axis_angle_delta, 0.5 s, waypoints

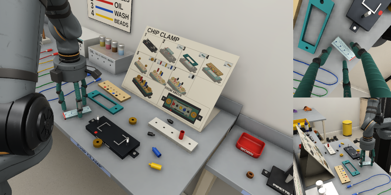R 429 -270 21, -1 0 -100, -99 -16 1, 73. Base. Camera -195 -233 502, 72 -39 -57, -40 -91 10

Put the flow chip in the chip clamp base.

position: -0.3 0.0 -0.3; rotation: -0.81 -0.47 -0.35 0.5; gripper: 5.1
base: 0.0 0.0 0.0
